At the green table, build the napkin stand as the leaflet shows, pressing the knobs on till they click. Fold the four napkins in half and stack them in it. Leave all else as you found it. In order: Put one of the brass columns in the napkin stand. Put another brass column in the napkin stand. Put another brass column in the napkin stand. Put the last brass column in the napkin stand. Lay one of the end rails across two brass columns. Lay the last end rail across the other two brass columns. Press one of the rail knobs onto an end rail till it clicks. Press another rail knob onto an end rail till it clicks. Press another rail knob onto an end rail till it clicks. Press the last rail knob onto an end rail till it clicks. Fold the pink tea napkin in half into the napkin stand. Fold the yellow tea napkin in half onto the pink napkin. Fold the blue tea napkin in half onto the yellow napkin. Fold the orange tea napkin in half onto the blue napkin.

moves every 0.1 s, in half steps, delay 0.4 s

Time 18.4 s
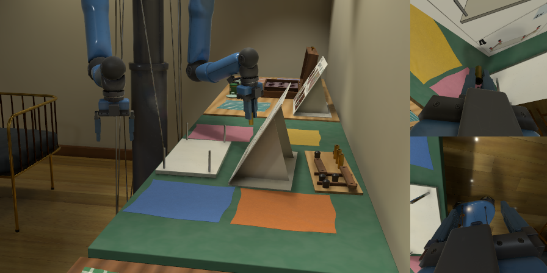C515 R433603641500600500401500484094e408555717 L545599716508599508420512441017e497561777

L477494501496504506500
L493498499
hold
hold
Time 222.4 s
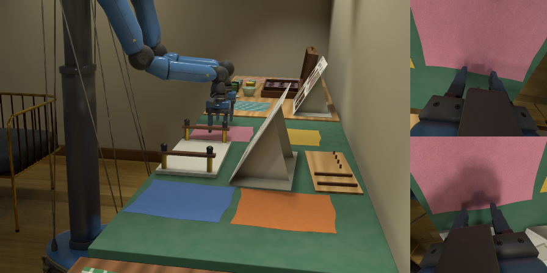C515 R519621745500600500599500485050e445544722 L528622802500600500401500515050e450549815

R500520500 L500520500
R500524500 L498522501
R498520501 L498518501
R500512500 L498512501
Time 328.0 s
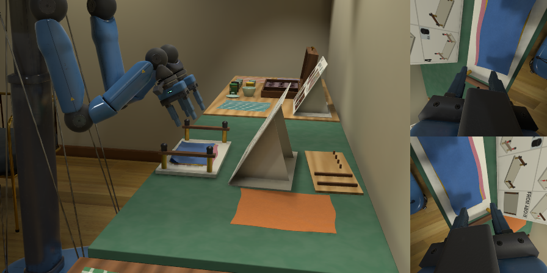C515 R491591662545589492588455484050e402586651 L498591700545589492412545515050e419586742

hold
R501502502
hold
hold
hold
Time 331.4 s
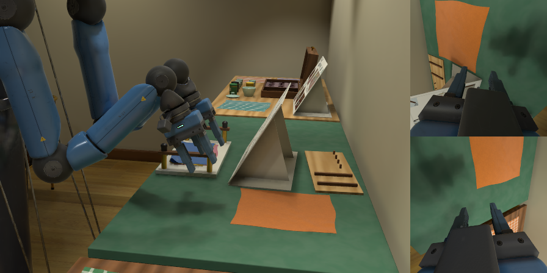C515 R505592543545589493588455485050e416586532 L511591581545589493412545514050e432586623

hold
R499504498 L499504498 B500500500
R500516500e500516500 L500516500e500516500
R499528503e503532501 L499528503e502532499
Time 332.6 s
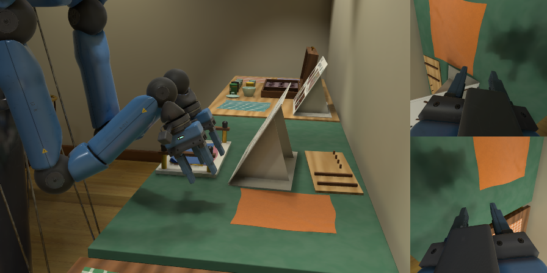C515 R505599544545589493588455485050e416594532 L511598582545589493412545514050e432594623

R528510495501500508500 L526510489500500506500
R543516493502500510500 L539514486502500510500
R553520491501500513500 L547518482503502512500
R556522489502502514500 L549520482501502513500
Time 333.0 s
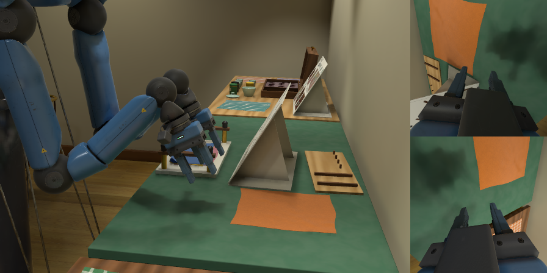C515 R505599544545589493588455485050e417593532 L511599582545589493412545514050e433593622

R555522492504502514500 L549520482502502514500
R554522490503500512500 L549520483502502514500
R553524491501500513500 L548520484501500513500
R553524491502500514500 L548520486503500512500
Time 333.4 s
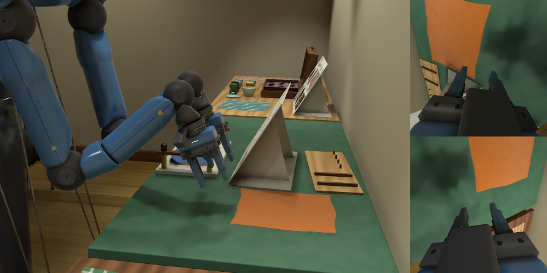C515 R515603542536593494592463485050e429590533 L520602578537593494409538516050e443590617

R553522493504500514500 L549520488504500514500
R554522495504500514500 L548522486502500514500
R554524495502500514500 L548522486502500514500
R552524495502500514500 L549522488502500514500
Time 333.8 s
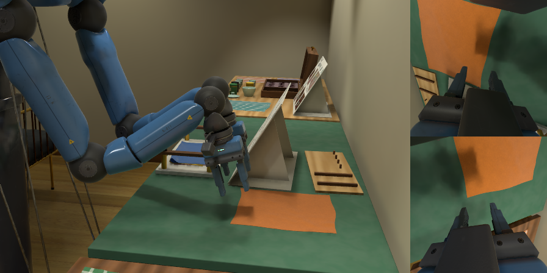C515 R527608540526596495595474483050e442584533 L531607575527596495405527517050e454584612

R552526495502500514500 L547522489502500514500
R550530496503500516500 L548524491503500512500
R546534496504500514500 L549526492503500512500
R538538497502500510500 L543526493501500513500
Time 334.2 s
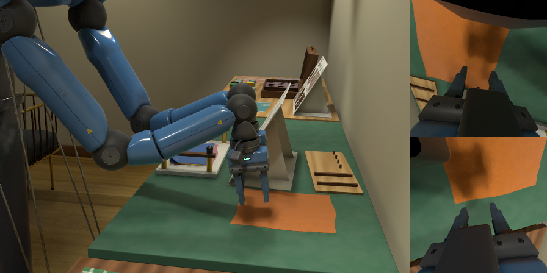C515 R540614538514599497597485483050e456574533 L543612572515599497403515517050e467576608

R530538500500500506500 L535524496501500508500
R522530500502500504500 L527520497500500506500
R511522500 L517514499500500504500
R504512500 L509506501
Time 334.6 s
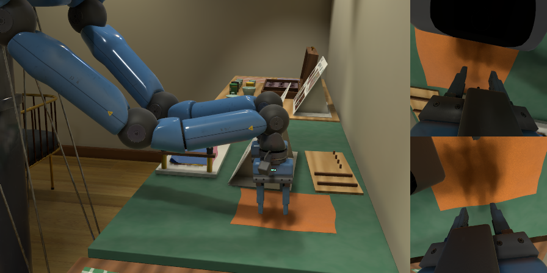C515 R551621537503600500598497483050e471559532 L554618570505600499402505517050e480562604

hold
hold
hold
R498500501
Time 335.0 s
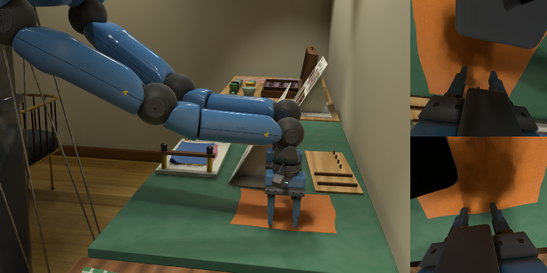C515 R555627537500600500599500483050e478548532 L559622569500600500402500517050e487553602

R498502501
R500504500
R500504500
R500506500
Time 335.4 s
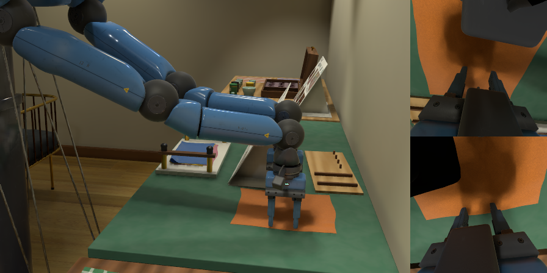C515 R555627537500600500599500483050e477549532 L559622569500600500402500517050e487553602

R498506501
R497506499
R498506494
R497506488
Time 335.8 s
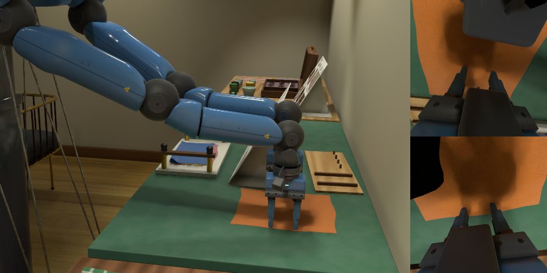C515 R555629537500600500599500483050e478547532 L559622569500600500402500517050e487553602

R496506480
R494506474
R492506466
R493506462
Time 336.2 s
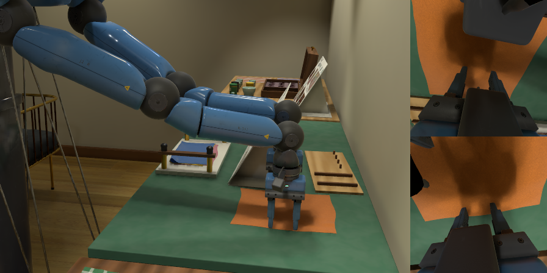C515 R555629537500600500599500483050e478548532 L559622569500600500402500517050e487553602

R492506460
R492508460498500501500
R490508461
R489506459
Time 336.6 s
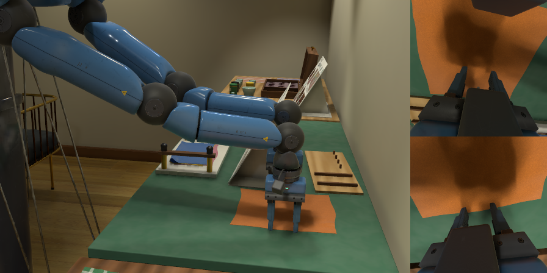C515 R554629532500600501598500483050e476552529 L559622569500600500402500517050e487553602

R491508458
R491508458
R490508461
R491508463
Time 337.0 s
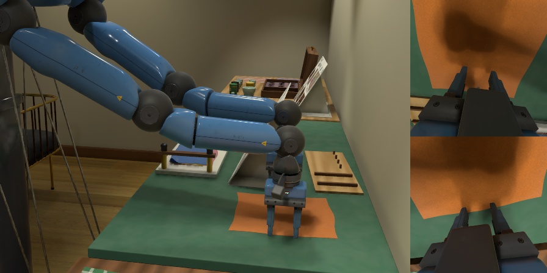C515 R553629524500600501598500483050e474555525 L559622569500600500402500517050e487553602

R492508466
R494508470
R494508476
R494508481
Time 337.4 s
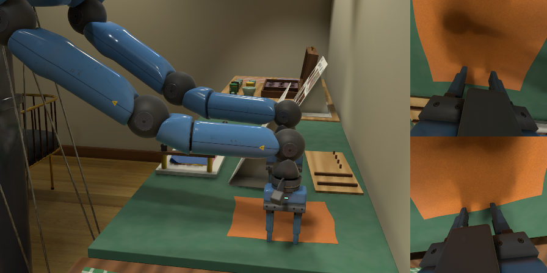C515 R551629517500600501598500483050e473556521 L559622569500600500402500517050e487553602

hold
hold
hold
R497502493 L497504503501498502500
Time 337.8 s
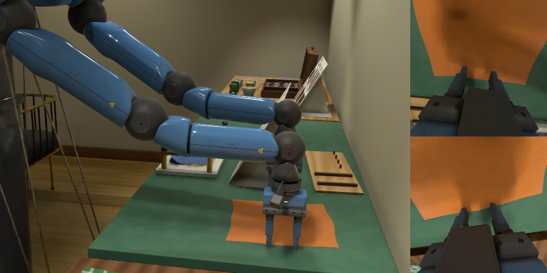C515 R551629512500600501598500483050e472557520 L559622569500600500402500517050e487553602

R497496493 L493508509501496502500
R497494499498496501500 L491512510502494499500
R499494509498492501500 L491512510502494499500
R501496513498492501500 L489512511500494500500
